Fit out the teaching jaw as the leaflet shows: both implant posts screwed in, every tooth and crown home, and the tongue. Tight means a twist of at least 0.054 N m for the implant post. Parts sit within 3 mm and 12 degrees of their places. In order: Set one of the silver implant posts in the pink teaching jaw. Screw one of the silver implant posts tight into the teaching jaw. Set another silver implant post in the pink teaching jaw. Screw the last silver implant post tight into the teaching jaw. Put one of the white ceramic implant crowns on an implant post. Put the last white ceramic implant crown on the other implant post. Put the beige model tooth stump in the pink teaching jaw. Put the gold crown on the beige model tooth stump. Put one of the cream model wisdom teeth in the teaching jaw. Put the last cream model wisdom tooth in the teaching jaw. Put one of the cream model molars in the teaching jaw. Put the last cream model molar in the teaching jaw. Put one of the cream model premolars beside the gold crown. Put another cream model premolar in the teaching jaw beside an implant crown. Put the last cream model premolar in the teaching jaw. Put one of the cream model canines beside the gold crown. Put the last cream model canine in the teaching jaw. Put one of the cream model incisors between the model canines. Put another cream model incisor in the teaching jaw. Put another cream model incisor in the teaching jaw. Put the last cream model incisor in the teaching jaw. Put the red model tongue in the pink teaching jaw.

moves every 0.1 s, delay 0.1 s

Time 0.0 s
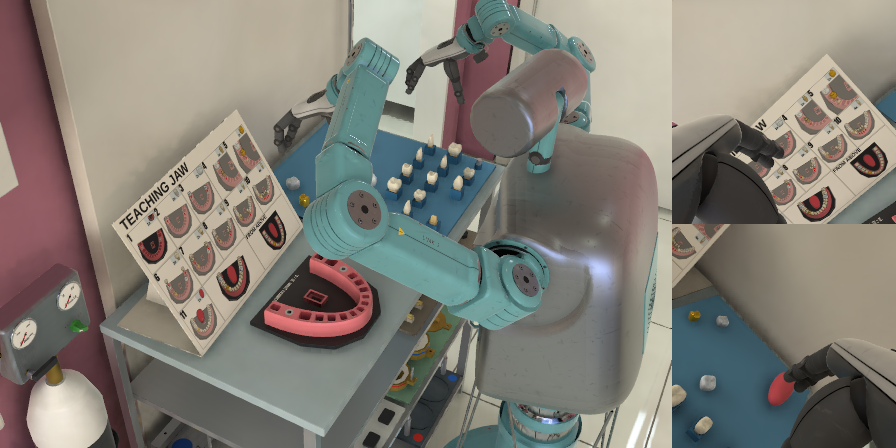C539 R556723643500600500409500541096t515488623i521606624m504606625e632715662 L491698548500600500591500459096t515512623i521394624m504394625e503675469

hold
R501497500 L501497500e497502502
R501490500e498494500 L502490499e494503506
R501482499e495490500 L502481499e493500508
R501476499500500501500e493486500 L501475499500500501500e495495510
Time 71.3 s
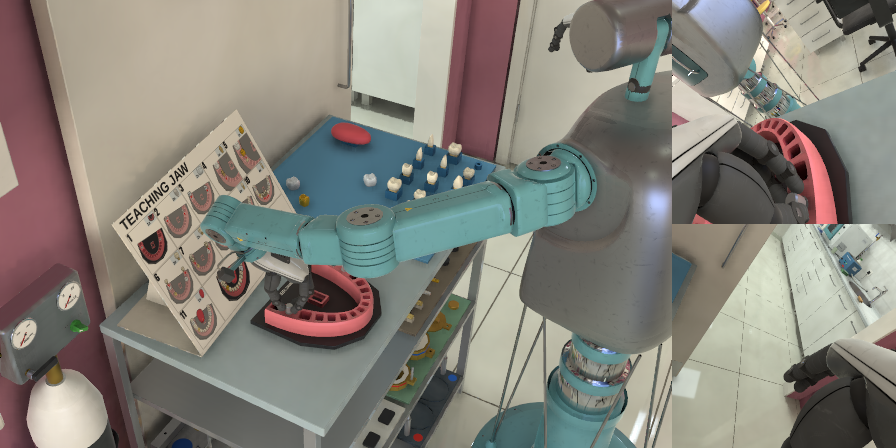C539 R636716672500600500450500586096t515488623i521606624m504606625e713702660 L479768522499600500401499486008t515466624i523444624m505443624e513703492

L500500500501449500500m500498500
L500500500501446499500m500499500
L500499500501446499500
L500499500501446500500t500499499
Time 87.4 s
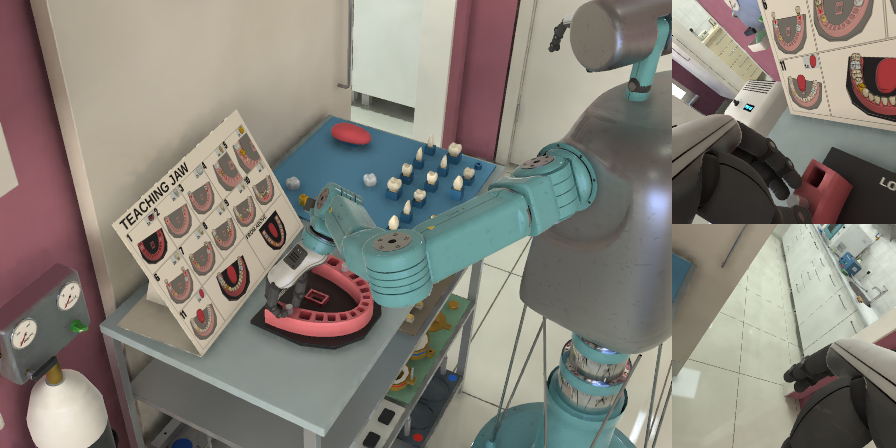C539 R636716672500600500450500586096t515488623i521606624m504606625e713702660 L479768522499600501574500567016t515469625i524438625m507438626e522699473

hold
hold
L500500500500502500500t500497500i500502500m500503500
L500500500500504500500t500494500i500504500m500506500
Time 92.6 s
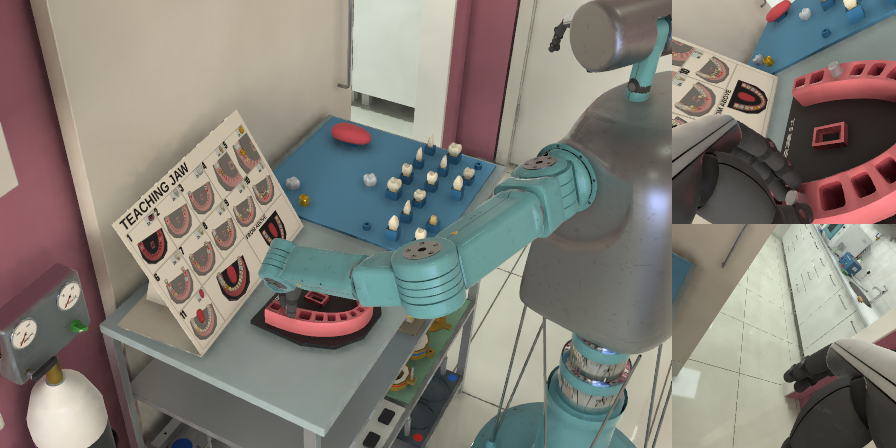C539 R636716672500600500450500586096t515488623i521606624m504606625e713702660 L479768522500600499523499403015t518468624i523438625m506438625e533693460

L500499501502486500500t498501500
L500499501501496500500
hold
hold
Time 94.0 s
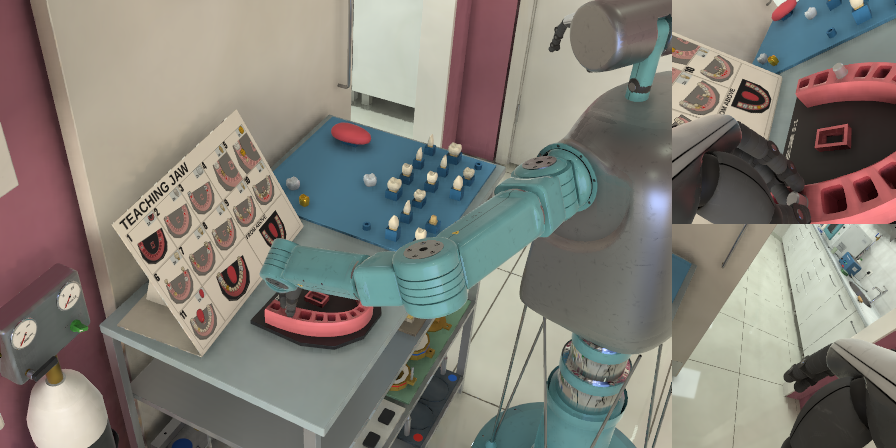C539 R636716672500600500450500586096t515488623i521606624m504606625e713702660 L479768523500600500511500401010t516468624i524442626m507443625e532693461

L500499500500539500500t503468486i497511494m499514492
L500499501500539500500t502471487
L501499501500540500500i498512495m498514493
L502499501500540500500t497473488
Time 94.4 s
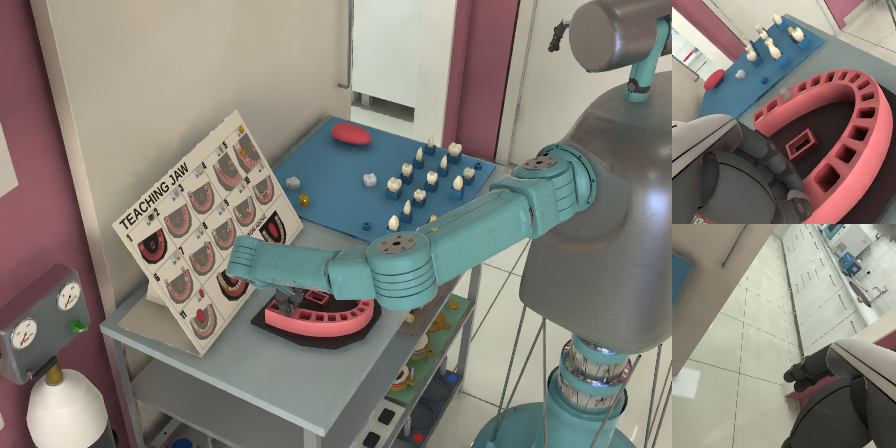C539 R636716672500600500450500586096t515488623i521606624m504606625e713702660 L479768523500600500456500410005t520464624i523442624m508445624e523698471

L502499501499539500500t496475489m498510494
L501499502499539501500t495478490i498511495m500506496
L501499502499539501500t494481492i498509496m501504497e485503530
L501499501500539500500t491483493m500502499
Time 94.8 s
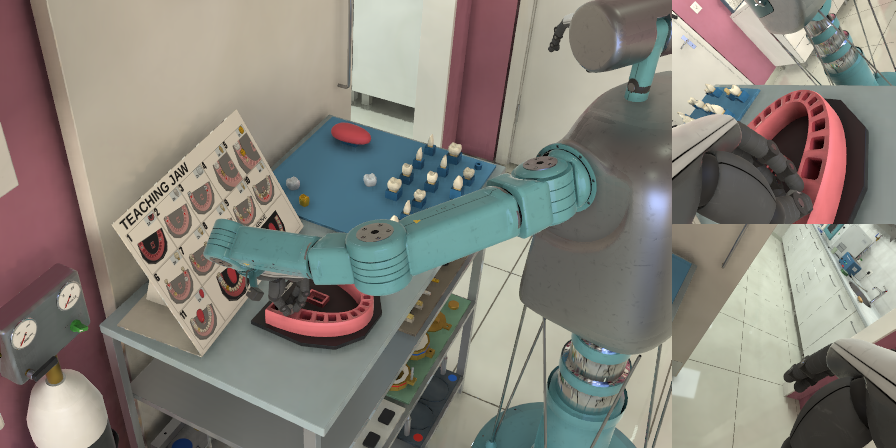C539 R636716672500600500450500586096t515488623i521606624m504606625e712702660 L479769522500600501414500448000t523461623i524443624m505450622e516703483

L501498501499538500500t489484494i498509497
L501498500499534501500t488486494m501500500
L501498500500521501500t487488494m501499500
Lt485491496m501498501
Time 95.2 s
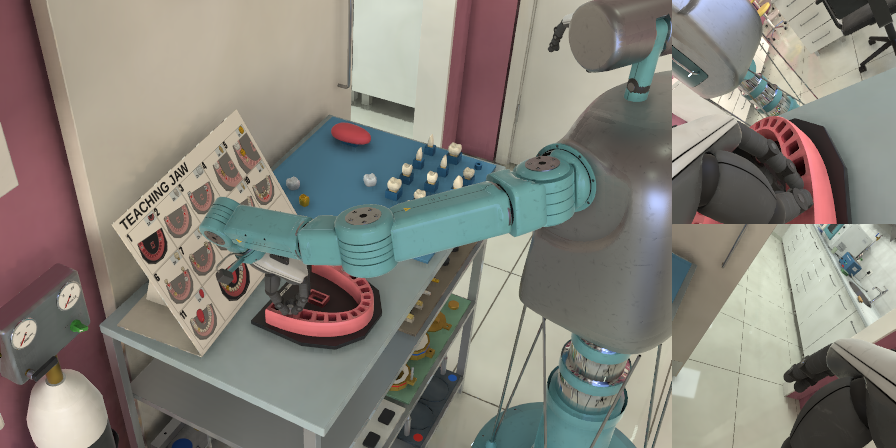C539 R636716672500600500450500586096t515488623i521606624m504606625e712702660 L479768523500600500400500499000t524458622i524442625m505452622e513703494

Lt485492496i498509496m501496501
L501499500t485492497i498509497m501496502
L501499500499500500500t490494498i498507498
L501498500499498500500t496498499i499502499m500499500
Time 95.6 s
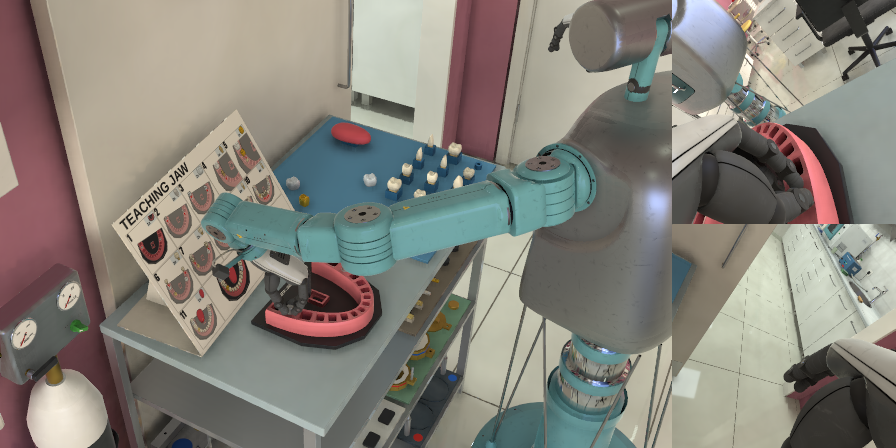C539 R636716672500600500450500586096t515488623i521606624m504606625e713702660 L479769523500600501400500505000t525459622i524441625m506452622e512704494

L501498500499494500500t500501500i500499500
L501498500500489501500m500498500
L501498499500486501500t498502500i500498500m500497500
L501497499500484500500t498502500i500498500m500497500
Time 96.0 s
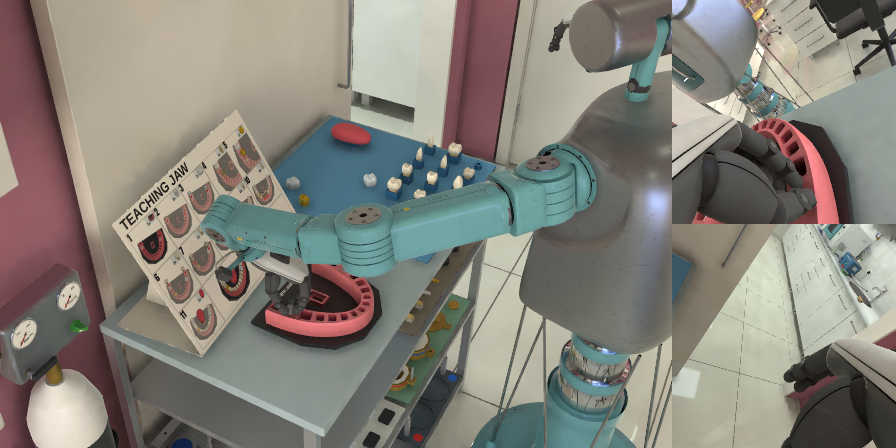C539 R636716672500600500450500586096t515488623i521606624m504606625e713702660 L479768523500600500400500494000t527461623i524440625m506451622e513704493

L500494499500484500500t496506500i500494500m500491501
L500487499500489500500t492513501i500490500m500480502
L500480500500495500500t491513501i500493500m501480502
L500476500500494500500t493508501i500497500m501489502
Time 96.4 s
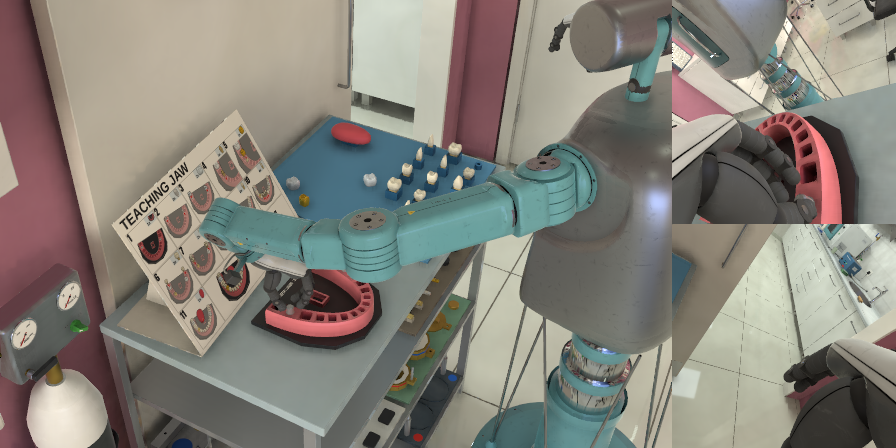C539 R636716672500600500450500586096t515488623i521606624m504606625e713702660 L479764523500600500403500476020t521470623i524432625m506437623e514703489

L500477500500490500500
L500483500500486500500
L500491500500484500500
L500496500500485500500t499500500
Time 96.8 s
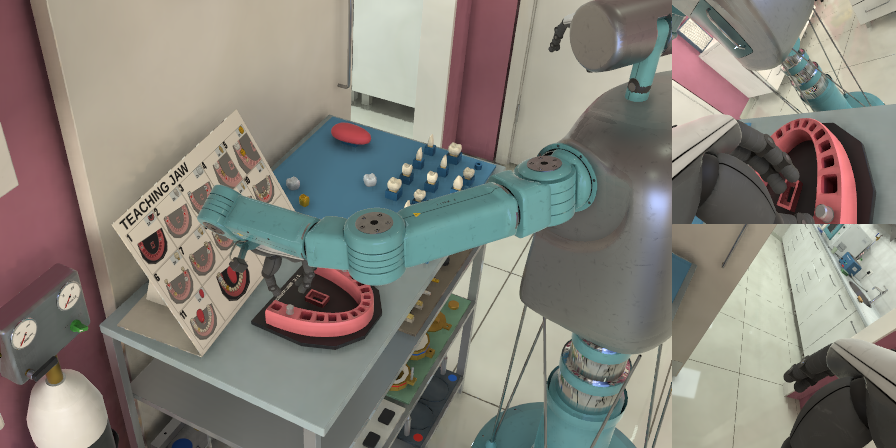C539 R636716672500600500450500586096t515488623i521606624m504606625e713702660 L479756523500600500408500461030t516475624i524431625m506430625e515700485

L500498500500488500500
hold
L500500500500498500500
hold
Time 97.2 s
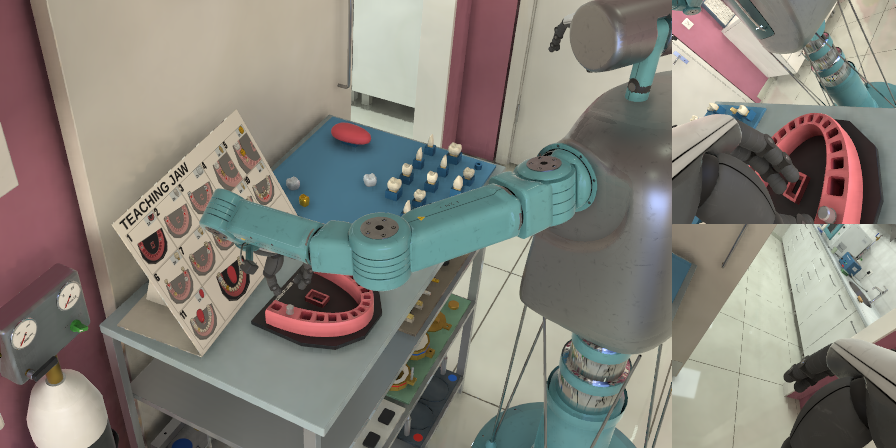C539 R636716672500600500450500586096t515488623i521606624m504606625e713702660 L479755523500600500414500449030t515476624i524431625m506430625e517699481

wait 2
Lt500504501i499494502m500504498
Lt500515502i497482503m499516487
Lt500527501i497471501m499526468
Lt500531498i493472497m499519462
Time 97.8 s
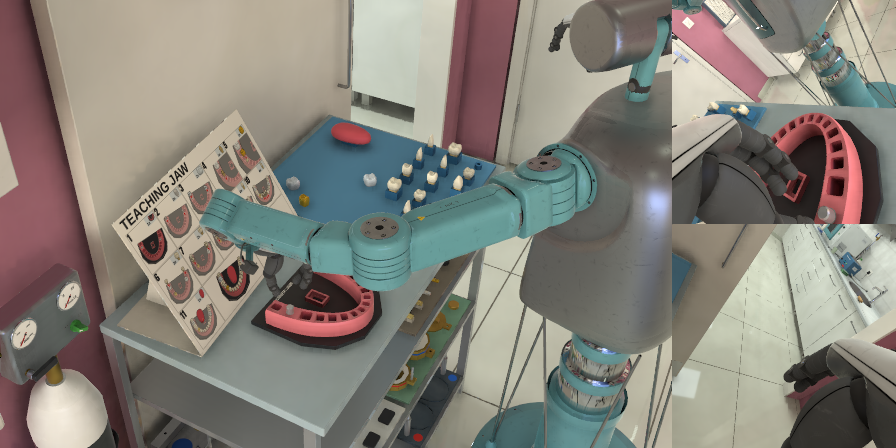C539 R636716672500600500450500586096t515488623i521606624m504606625e713702660 L479755523500600500414500449035t515480625i523423627m506437621e517699481

Lt500523497i494482496m501508469
Li495492497m501501481
hold
Lm500501495
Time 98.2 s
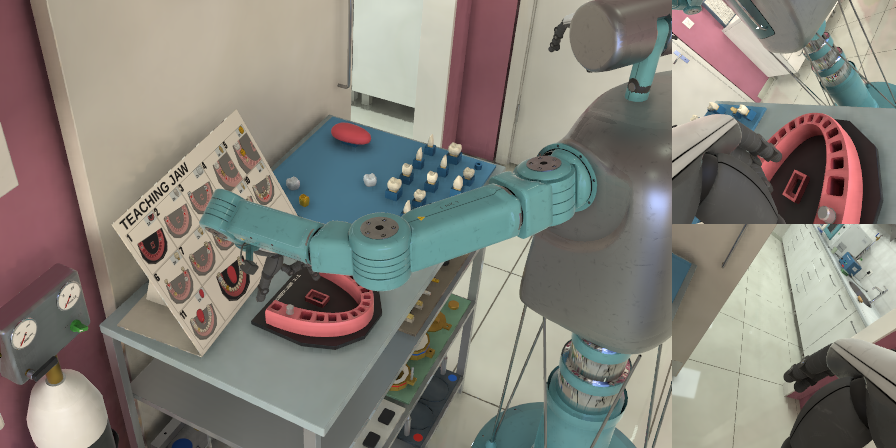C539 R636716672500600500450500586096t515488623i521606624m504606625e713702660 L479755523500600500414500449070t515511623i516395624m506456579e517699481

L500500502500499500500t500493502i500502501
L504500512500496500500t500487502i500508502m500500499
L508500524500492500500t500485501i500511502
L513499538500488500500t500489500i500512501
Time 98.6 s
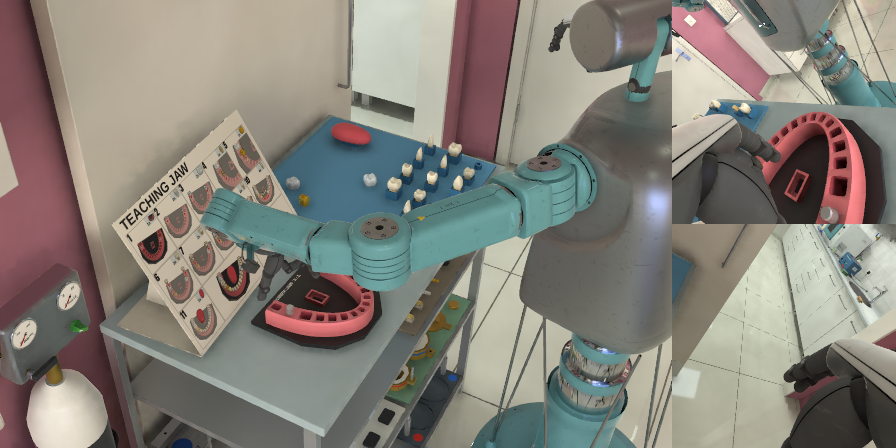C539 R636716672500600500450500586096t515488623i521606624m504606625e713702660 L480755525500600500415500447064t515506625i515398625m506457574e517699481

L516499548500485499500t500492499i500505499
L518500553501483499500t500490500i500502498e498497503
L518500554501482500500t500489500i500505499
L519499555501482500500t500495500i500509500
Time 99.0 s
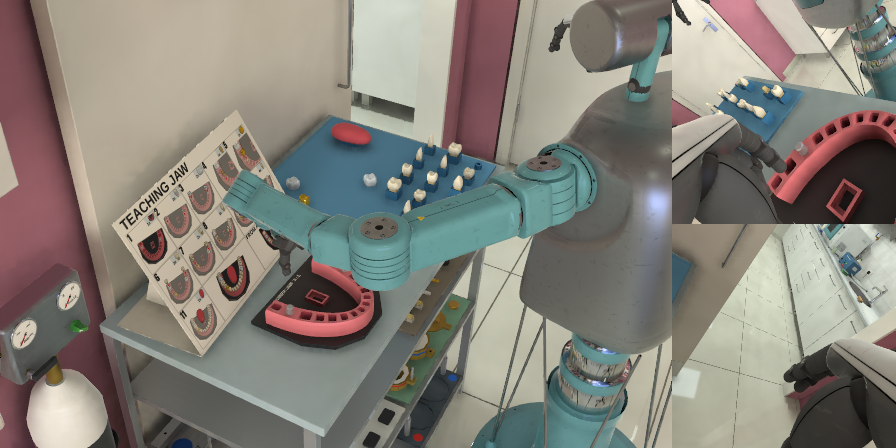C539 R636716672500600500450500586096t515488623i521606624m504606625e713702660 L486755543500600499428500431044t515492624i515410626m506456574e517699482

L519500555501482500500t500497500i500511500
L518500555501482500500t500498500i500503500
L518500555501482500500i500504500
L518499555500482500500t500502500i500501500
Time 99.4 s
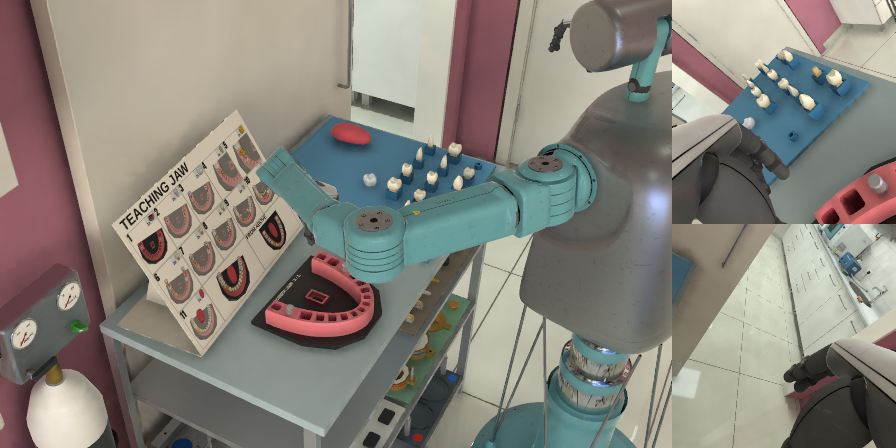C539 R636716672500600500450500586096t515488623i521606624m504606625e713702660 L495755566500600500448500414032t515486625i515420626m506456574e515699486

L518499555500482500500t500494499i500510499m500500499e491499526
L519500555501482500500t500499500i500502500m501500500e491497530
L519500555501483500500t500492499i500508499m500500499e491497535
L518500555501483501500t500501500i500497500m500500501
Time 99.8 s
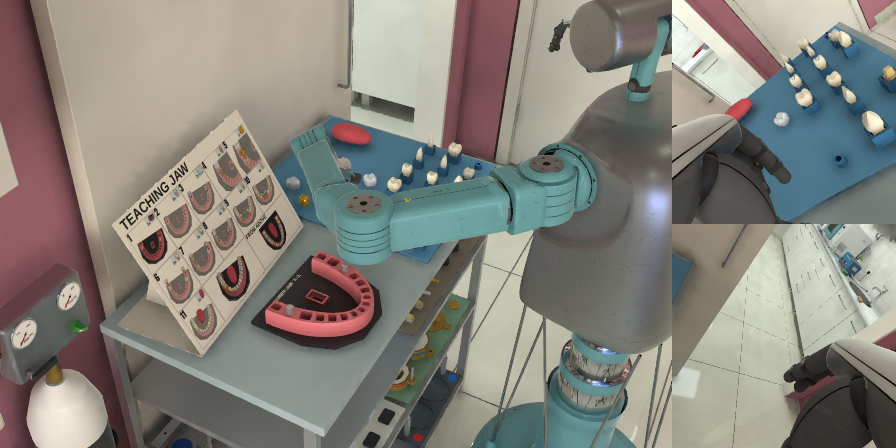C539 R636716672500600500450500586096t515488623i521606624m504606625e713702660 L503755588501600499472499404026t515482624i515426625m506456574e511699498

L518500555500482501500
L518499555501482501500
L518500555501482501500
L518501555501482500500
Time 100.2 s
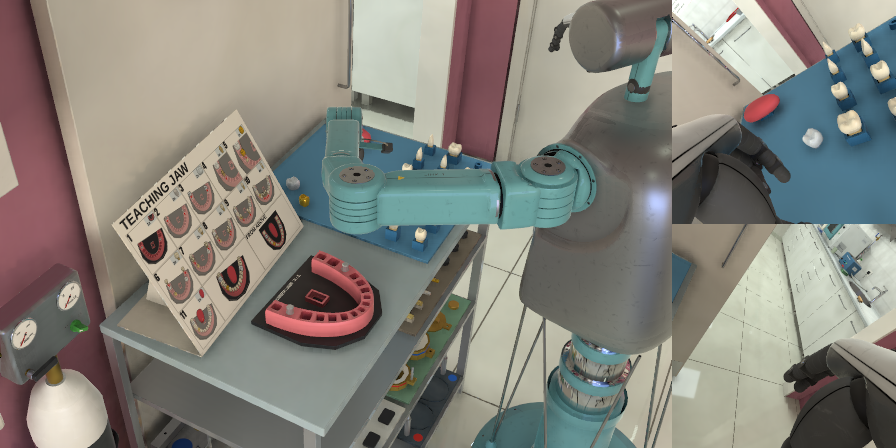C539 R636716672500600500450500587096t515488623i521606624m504606625e712702660 L511755611501600499497499400028t515483624i515424625m506456575e509698516

L517505554500482500500e509499556
L515518547500485501500e512505551
L512530538500488501500e513513542
L507535522500492501500
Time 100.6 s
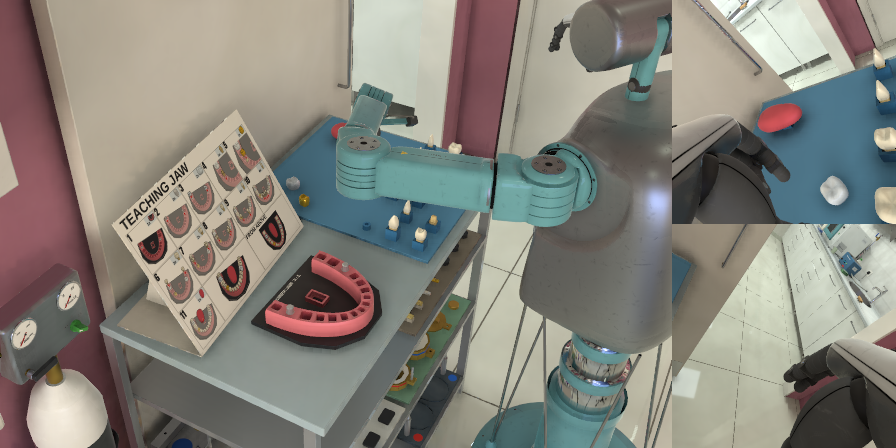C539 R636716672500600500450500587096t515488623i521606624m504606625e713702660 L519758633501600500521499402028t515483624i515423625m506456575e513699538

L502529510
L500517502501499501500
hold
hold
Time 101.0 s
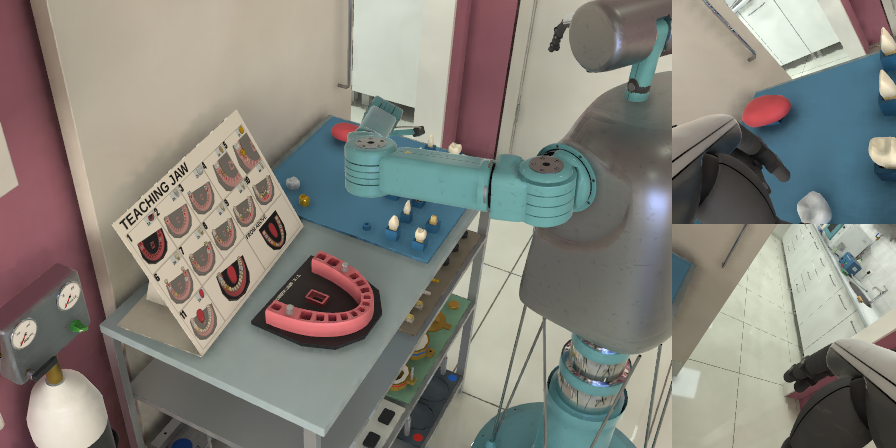C539 R636716672500600500450500586096t515488623i521606624m504606625e712702660 L522769639501600500528500404028t515483624i515423625m506456575e516705545

hold
L499507500500501500500t500495500i500505500
L499514500
L499518500500501500500t500495500i500505500
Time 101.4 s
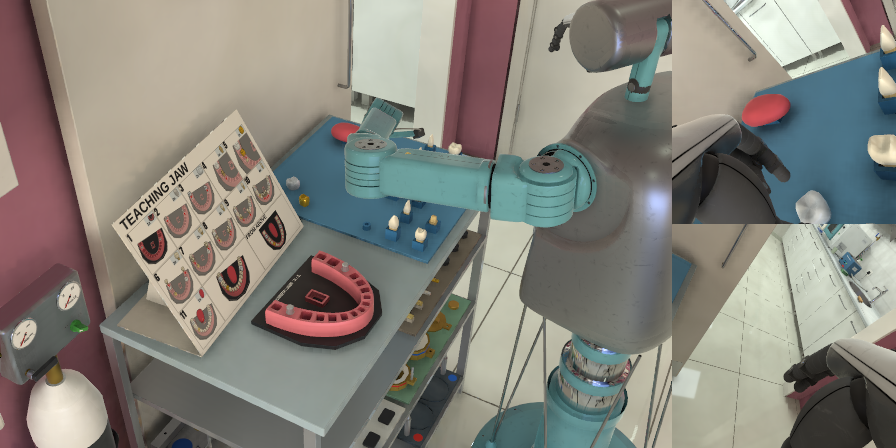C539 R636716672500600500450500586096t515488623i521606624m504606625e712702660 L521771639500600500528500404027t515482624i515424625m506456575e516706545

L499516501t500496500i500505500
L500511500t500496500i500505500
L500506500t500496500i500505500
Lt500496500i500505500
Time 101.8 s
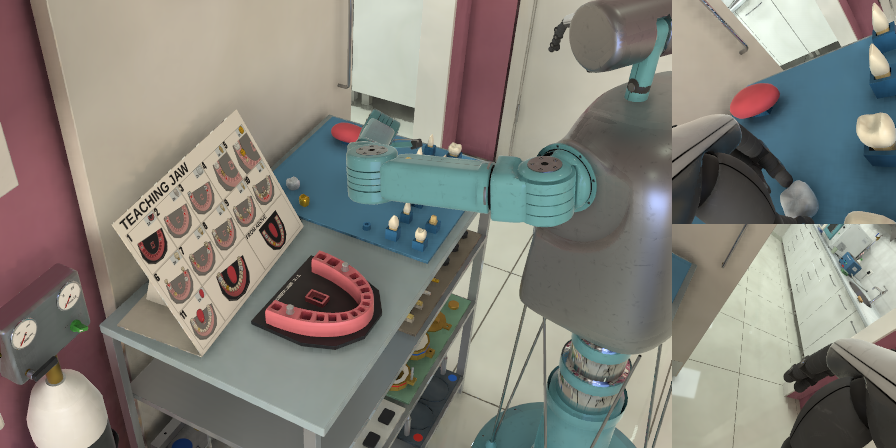C539 R636716672500600500450500586096t515488623i521606624m504606625e712702660 L521777639500600500527500404018t515477624i516431625m506456575e517709546

Lt500499500i500505500
Lt500498499i500502499m500500499
Lt500494498i500505498m500500497
Lt500494499
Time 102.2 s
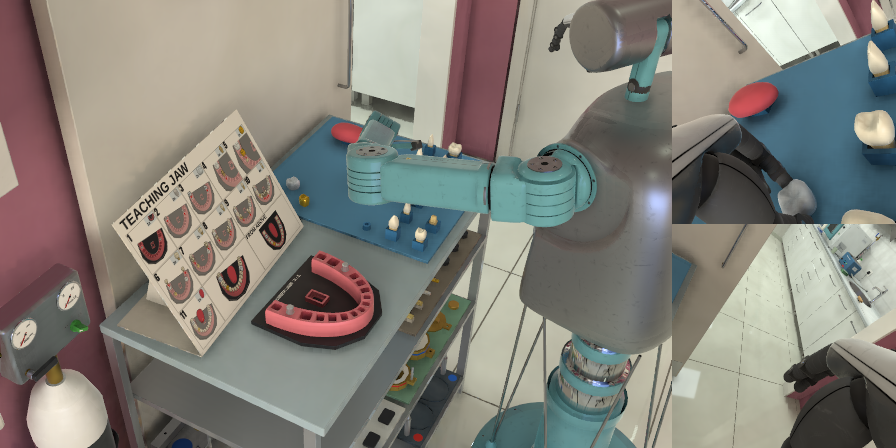C539 R636716672500600500450500586096t515488623i521606624m504606625e712702660 L521777639500600500527500404015t515475624i515434625m506456574e517709546

Lt500494499i500505499m500500497
Lm500500497
Lm500500497
Li501506499m500500497
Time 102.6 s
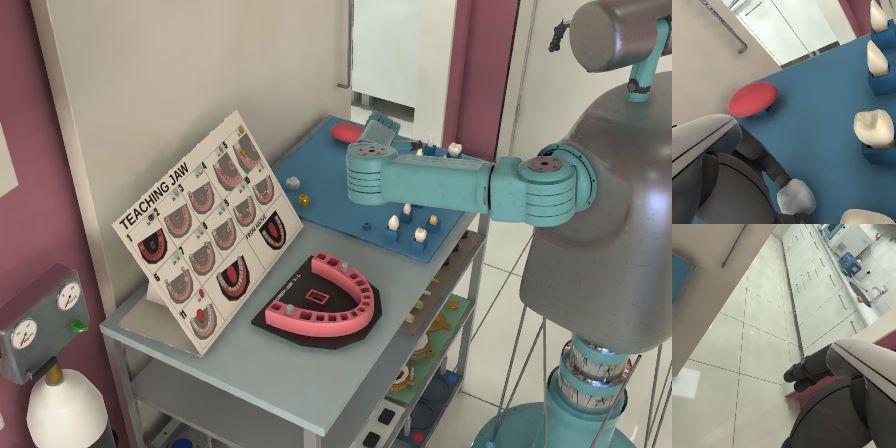C539 R636716672500600500450500586096t515488623i521606624m504606625e712702660 L521778639500600500527500404014t515475624i515434625m506456570e517709546

hold
Lm500500497
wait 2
L500488500
L500474498500501500500
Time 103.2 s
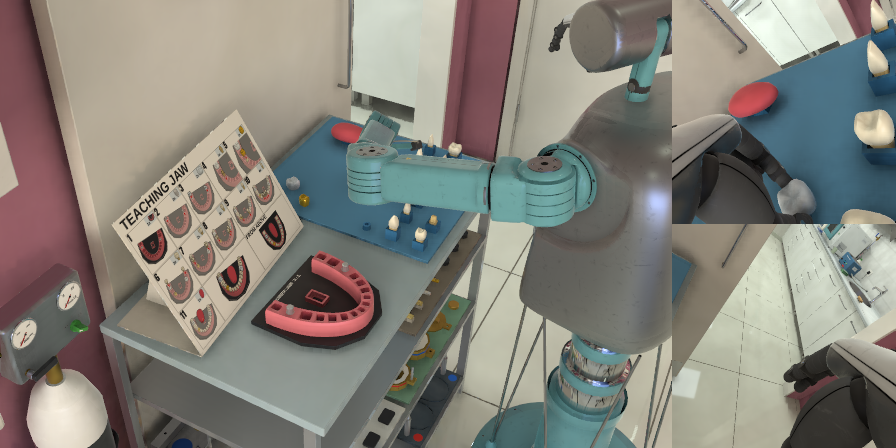C539 R636716672500600500450500586096t515488623i521606624m504606625e712702660 L521777639500600500527500404014t515475624i515434625m507456566e517709546

L499462489500504500500e491477486
L496459477500508500500e488474474
L494467463500513500500
L493478452500517500500
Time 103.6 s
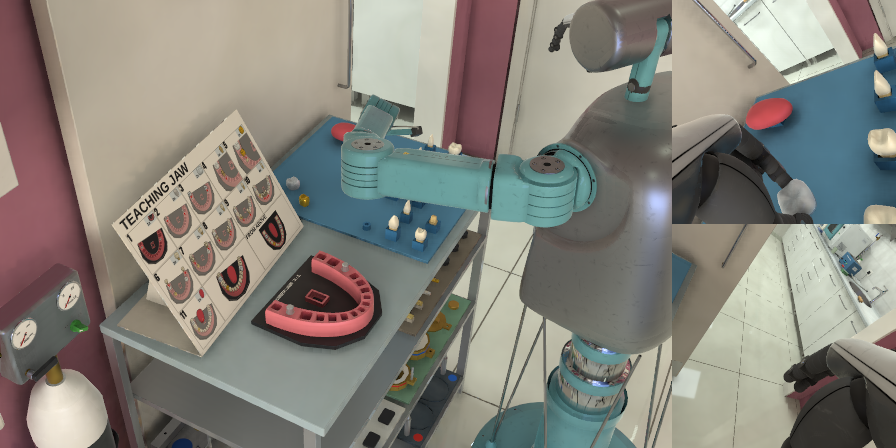C539 R636716672500600500450500586096t515488623i521606624m504606625e712702660 L520764634500600500522500402014t515475624i515434625m507456566e514701540

L492488446499519500500
L491494445499520500500
L491499445500520499500
L491500445500520499500
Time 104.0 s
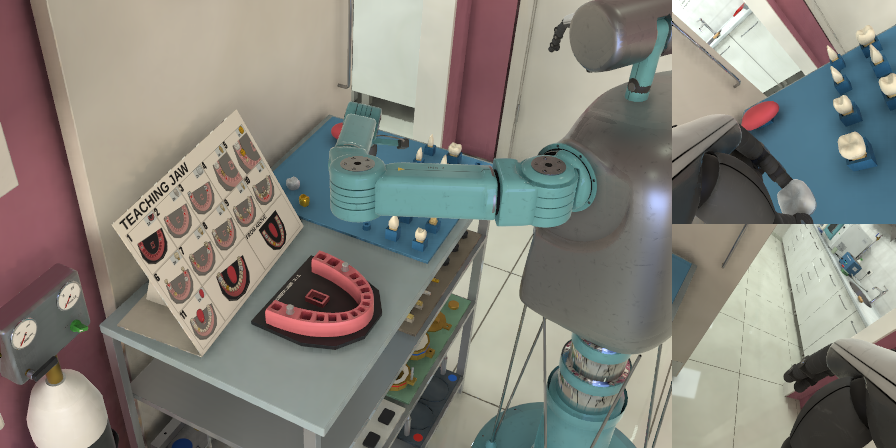C539 R636716672500600500450500586096t515488623i521606624m504606625e713702660 L516757613499600500496500400014t515475624i515434625m507456566e509698518

L491500445499520500500
L492501444499520500500
L492501444499520499500
L492501445500520499500
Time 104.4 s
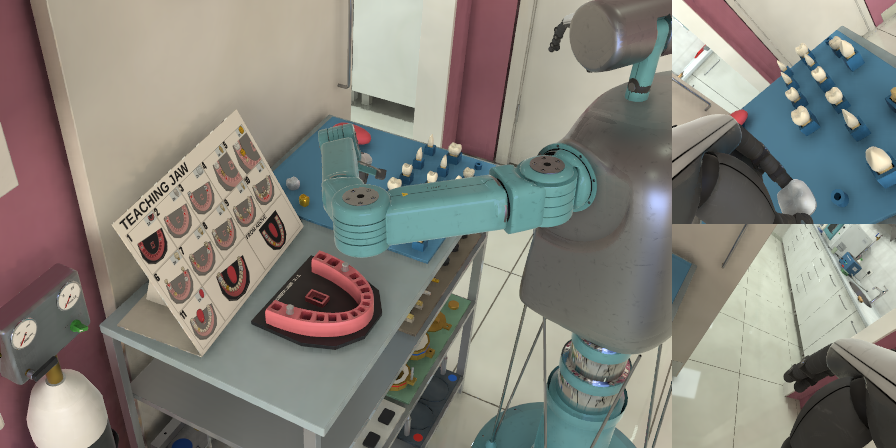C539 R636716672500600500450500586096t515488623i521606624m504606625e713702660 L512757590499600500468500405014t515475624i515434625m507456566e511699498

L491500446500519499500
L491500448499518500500
L492502452499517500500
L493504458499516499500
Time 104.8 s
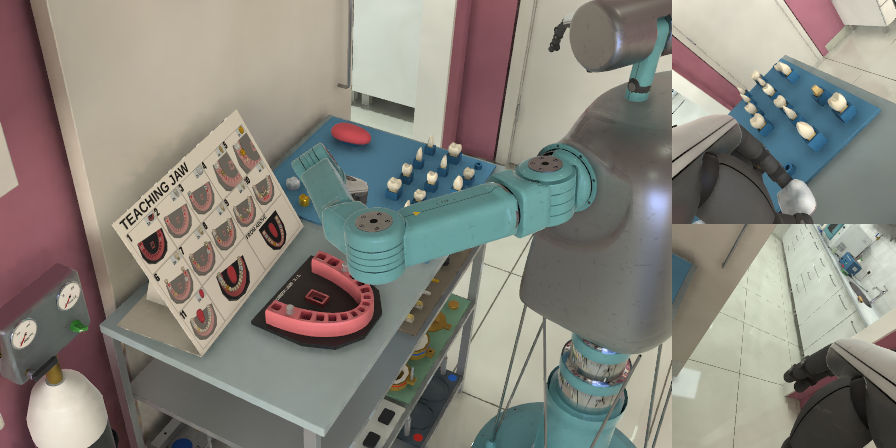C539 R636716672500600500450500586096t515488623i521606624m504606625e713702660 L508757568499600501443500418014t515475624i515434625m507456566e516699484

L495509466499512499500
L496512476499509500500
L498509487
L499503495
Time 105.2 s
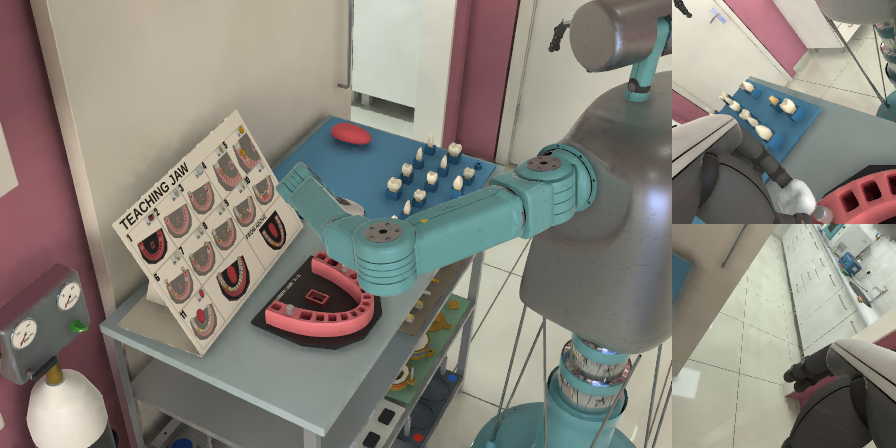C539 R636716672500600500450500586096t515488623i521606624m504606625e713702660 L506760553500600500429500429014t515475624i515434625m507456566e519699478

hold
L500500500
hold
L500503502
L500507503
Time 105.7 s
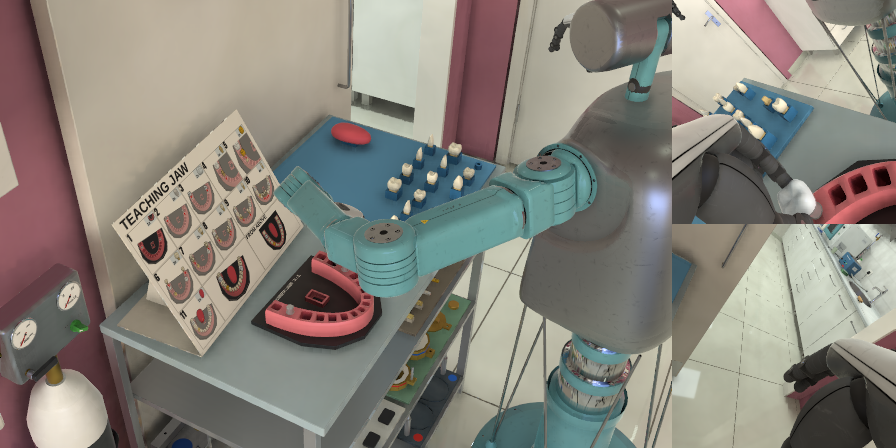C539 R636716672500600500450500586096t515488623i521606624m504606625e713702660 L506761552500600500429500430014t515475624i515434625m507456566e519699478

L500510502500500501500
L500511500
L500510500
L500509500
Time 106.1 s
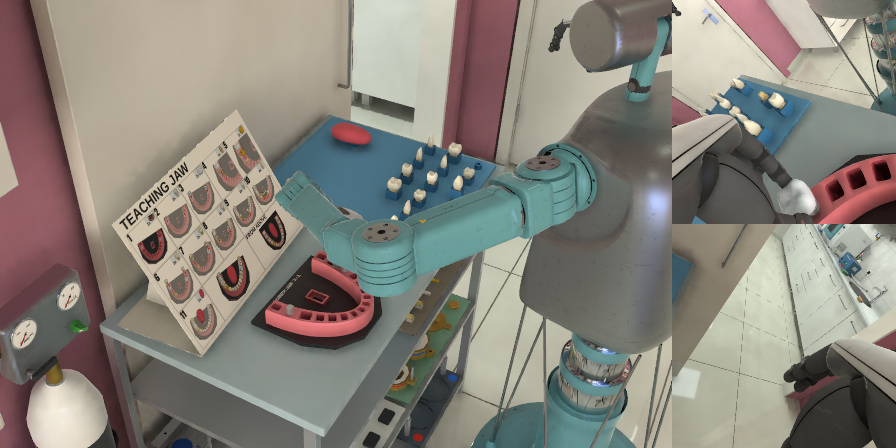C539 R636716672500600500450500586096t515488623i521606624m504606625e713702660 L506765553499600500429499430014t515475624i515434625m507456566e519700478

L500507500
L500504500
L500502500
hold
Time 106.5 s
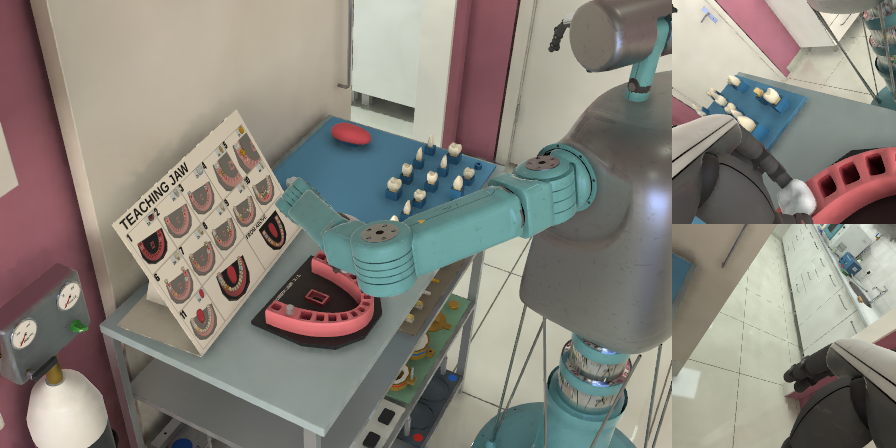C539 R636716672500600500450500586096t515488623i521606624m504606625e713702660 L506768553499600500429499430014t515475624i515434625m507456566e518700479

hold
Lt500496499i500504499
L500501500t500499500i500501500
Lt500501500i500499500
Lt500501500i500499500
L500500500t500502500i500498500
L500497500t500503500i500497500
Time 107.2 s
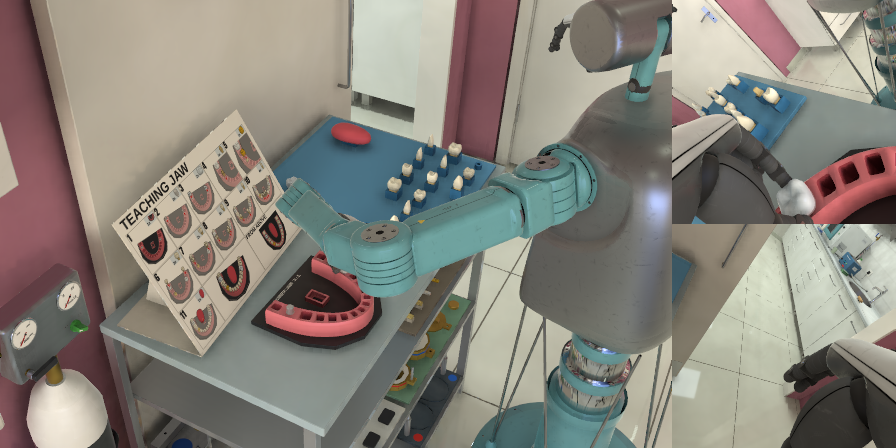C539 R636716672500600500450500586096t515488623i521606624m504606625e713702660 L506768553499600500429499430016t515476624i515433625m507456566e518701479

L500487500t500506500i500493500m500500501
L499477501500499500500t500507500i500492500m500500504
L497473508501496500500t500505500m500500506
L494474515501493500500m500500506e497493504
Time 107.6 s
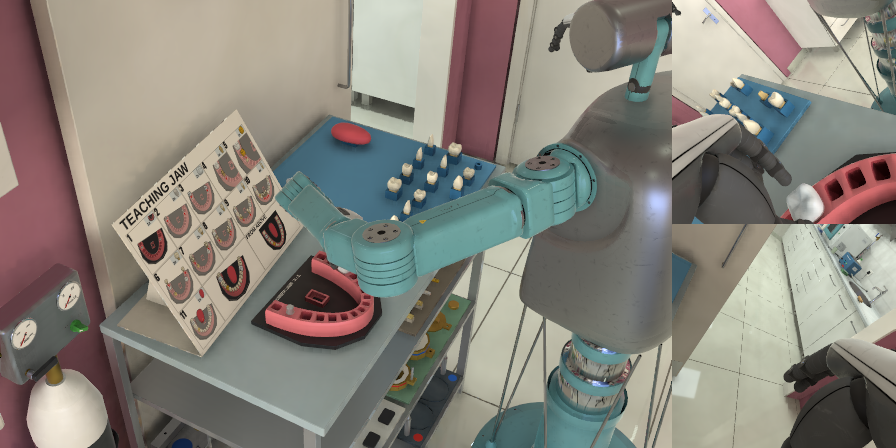C539 R636716672500600500450500586096t515488623i521606624m504606625e713702660 L505763553499600500429499430025t515481624i515426625m507456567e519700478

L492482523501490501500
L490490528501487501500i500499500m500500502
L489497531501486501500
L487499534502484502500
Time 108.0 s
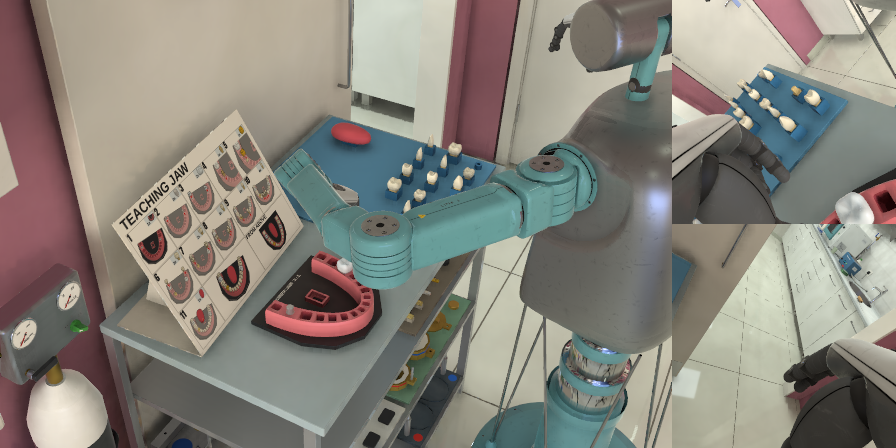C539 R636716672500600500450500586096t515488623i521606624m504606625e713702660 L503755562498600501439500420029t515484624i515423625m507456573e517698482

L486500537502483503500m500500501
L486500538502482503500
L485500539501482503500e491498524
L485500539501482503500
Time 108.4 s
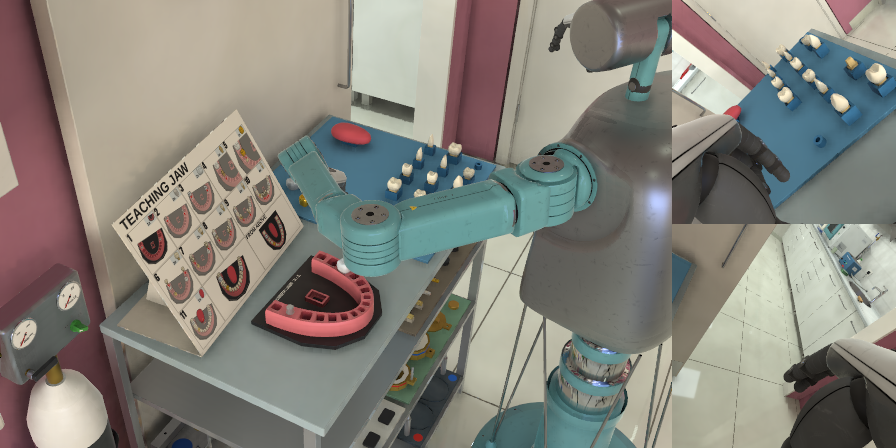C539 R636716672500600500450500587096t515488623i521606624m504606625e713702660 L497755577495600502460500408029t515484624i515423625m507456574e514699490

L485500539501482503500
L486500539501482503500
L486500539501482504500
L486501539500482504500
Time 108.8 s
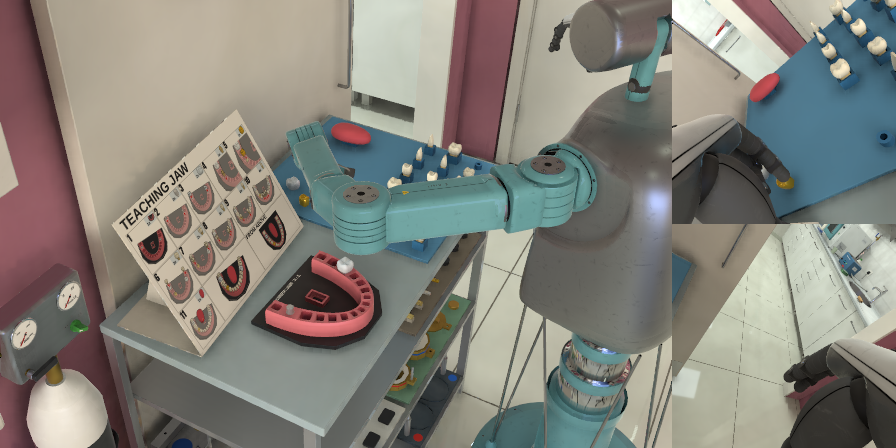C539 R636716672500600500450500586096t515488623i521606624m504606625e712702660 L491755594491600501486500401029t515484624i515423625m507456574e510698502

L485501539500481504500e497494537
L485500540500481503500
L485500540500482503500
L485501539500482504500
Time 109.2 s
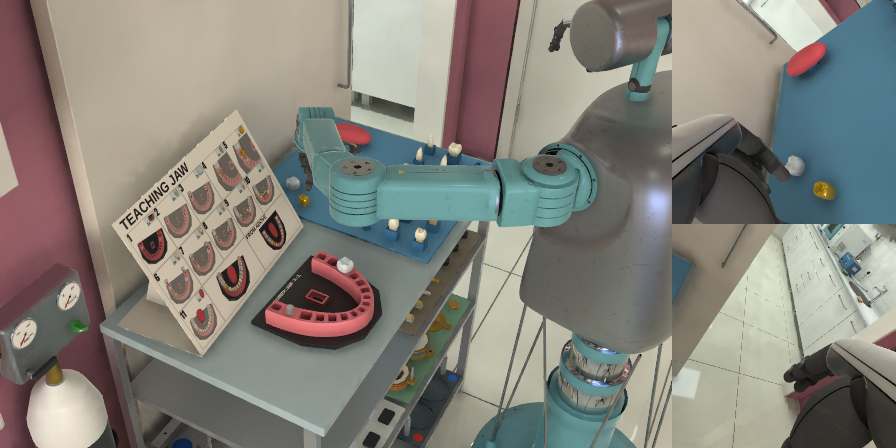C539 R636716672500600500450500586096t515488623i521606624m504606625e713702660 L485755610487599498512500401029t515484624i515423625m507456574e509696518

L485503539499482504500
L485508539499482503500
L487521535499484503500
L489531529499487503500
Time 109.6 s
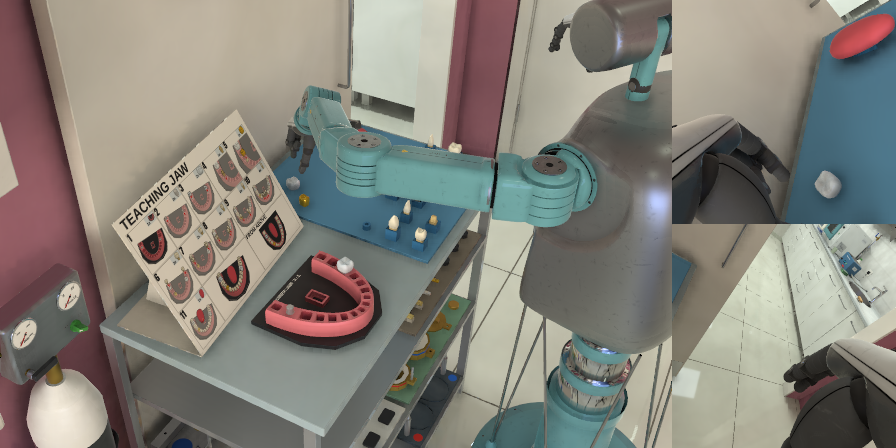C539 R636716672500600500450500587096t515488623i521606624m504606625e713702660 L479756627484599493537500407029t515484624i515423625m507456574e513697538

L493533517499492502500
L497528507500496502500e509512517
L498517501
hold
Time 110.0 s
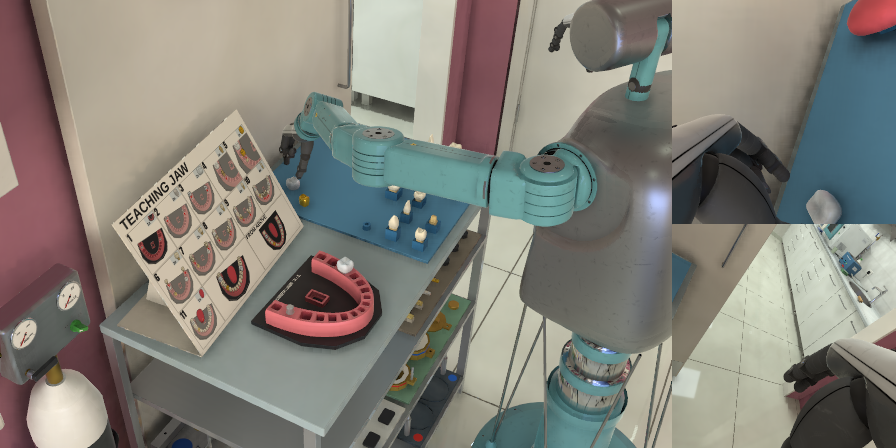C539 R636716672500600500450500586096t515488623i521606624m504606625e713702660 L477768635483598490549500413029t515484624i515423625m507456574e520704552

L500501500500500500500
hold
L500501499t500497500i500503500
L500507499500499500500t500495500i500505500
L500513499500497500500i500505500
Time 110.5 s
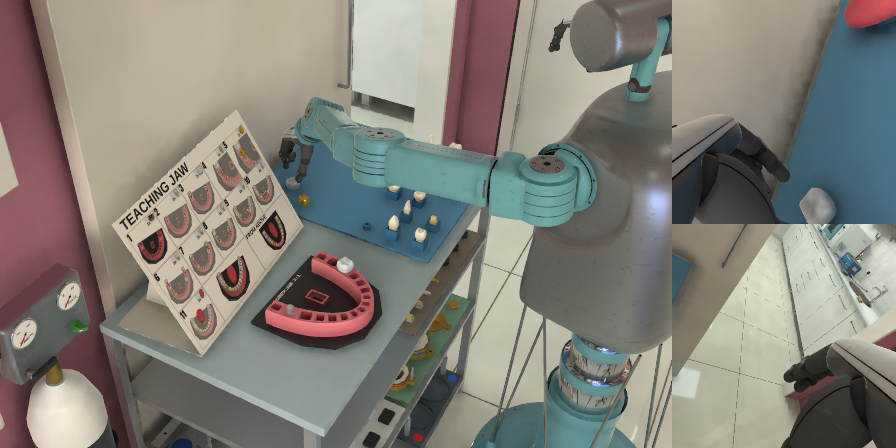C539 R636716672500600500450500586096t515488623i521606624m504606625e713702660 L476770635483598490550500413028t515483624i515423625m507456574e520705552

L500517499t500496500i500505500
L500516499t500496500i500505500
L499511499i500505500
L500506500t500496500i500505500
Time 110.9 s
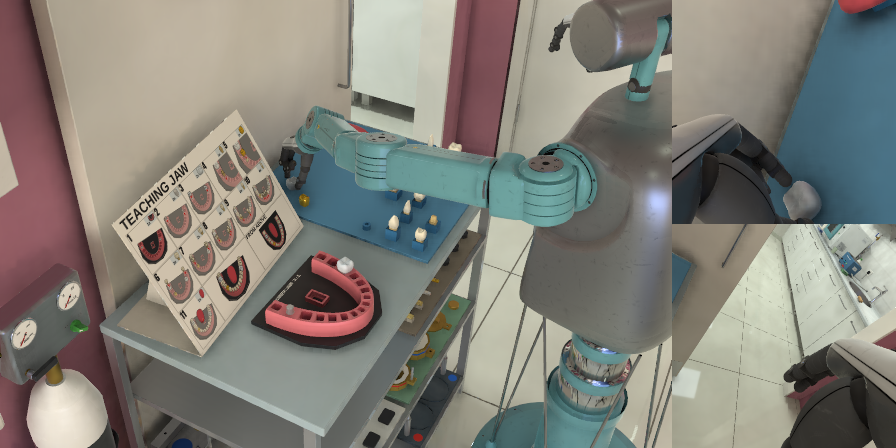C539 R636716672500600500450500586096t515488623i521606624m504606625e713702660 L476776635483598490552500415020t515478624i515430626m507456574e521708554

Lt500496500i500506500
Lt500496500i500506500
Lt501498500i501503499m500500499
Lt501495499i501506498m500500497
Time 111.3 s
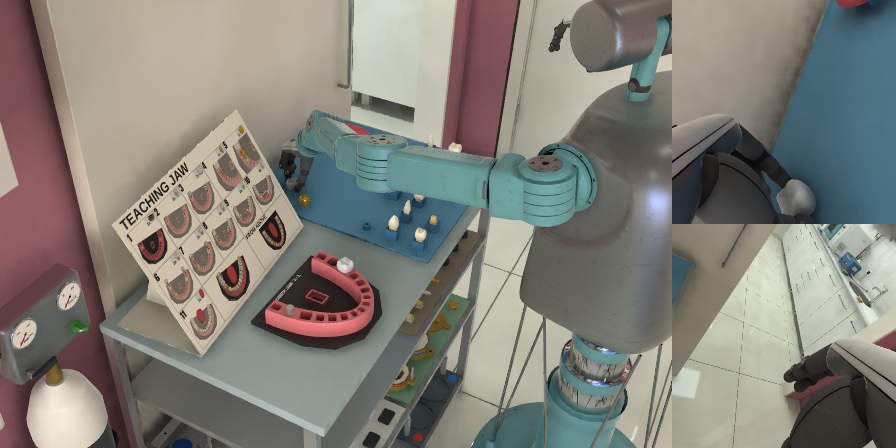C539 R636716672500600500450500586096t515488623i521606624m504606625e713702660 L476778635483598490552500415015t515475624i515434626m507456574e522709554

hold
Lt501492498i501508498m500500497
L500498500m500500497
L500489500m500500497
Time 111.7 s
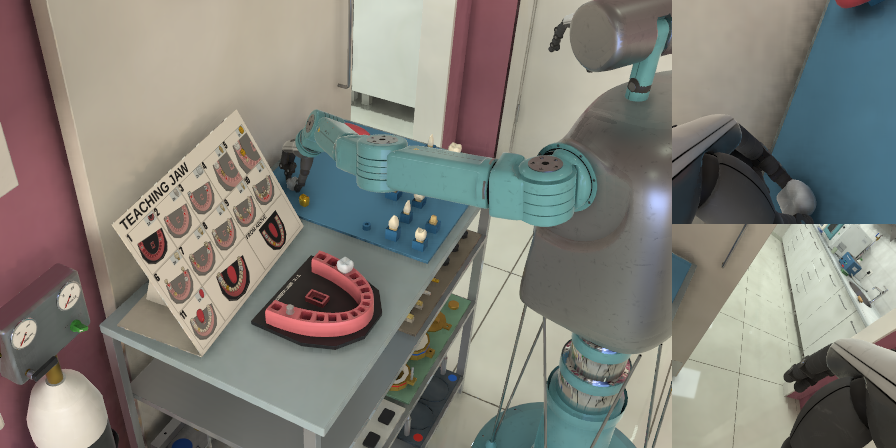C539 R636716672500600500450500586096t515488623i521606624m504606625e713702660 L476778635483598490552500414015t515475624i515435625m507456571e522709554

L500477499
L503465493500501500500t500493499m500500497
L506460483500503500500
L510465470499506500500e480475458
